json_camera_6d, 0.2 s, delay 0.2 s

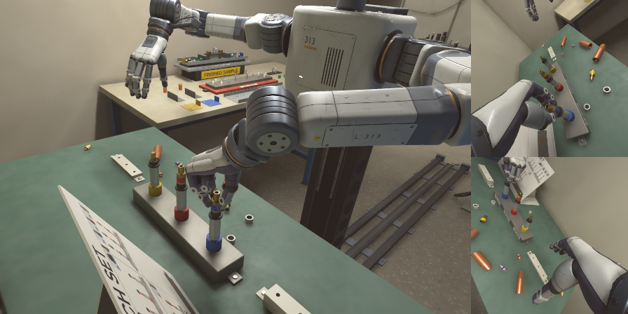R -227 -191 884, -7 88 48, -32 43 -84, 96, tips 15 -12 123, 21 106 124, 4 106 125, -13 107 122, -28 104 102. L -35 81 580, -7 87 48, 76 36 -54, 9, tips 14 -35 124, 25 -60 126, 6 -58 125, -11 -43 56, -22 -42 51. Base. Camera 502, 7 -88 -48
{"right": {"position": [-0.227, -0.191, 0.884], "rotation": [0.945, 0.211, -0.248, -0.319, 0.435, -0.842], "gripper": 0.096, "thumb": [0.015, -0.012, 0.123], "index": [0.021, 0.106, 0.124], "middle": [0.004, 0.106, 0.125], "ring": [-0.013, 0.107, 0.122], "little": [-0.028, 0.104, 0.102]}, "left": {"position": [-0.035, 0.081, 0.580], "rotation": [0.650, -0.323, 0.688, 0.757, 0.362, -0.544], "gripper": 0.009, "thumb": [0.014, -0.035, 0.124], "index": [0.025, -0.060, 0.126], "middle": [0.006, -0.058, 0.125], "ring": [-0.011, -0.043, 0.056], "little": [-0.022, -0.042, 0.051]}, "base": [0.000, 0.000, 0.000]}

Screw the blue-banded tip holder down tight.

{"right": {"position": [-0.227, -0.192, 0.884], "rotation": [0.945, 0.212, -0.248, -0.318, 0.435, -0.842], "gripper": 0.096, "thumb": [0.015, -0.012, 0.123], "index": [0.021, 0.106, 0.124], "middle": [0.004, 0.106, 0.125], "ring": [-0.013, 0.107, 0.122], "little": [-0.028, 0.104, 0.102]}, "left": {"position": [-0.033, 0.079, 0.583], "rotation": [0.538, -0.367, 0.759, 0.839, 0.313, -0.444], "gripper": 0.022, "thumb": [0.015, -0.028, 0.125], "index": [0.025, -0.067, 0.126], "middle": [0.006, -0.066, 0.125], "ring": [-0.011, -0.042, 0.057], "little": [-0.021, -0.041, 0.051]}, "base": [0.000, 0.000, 0.000]}
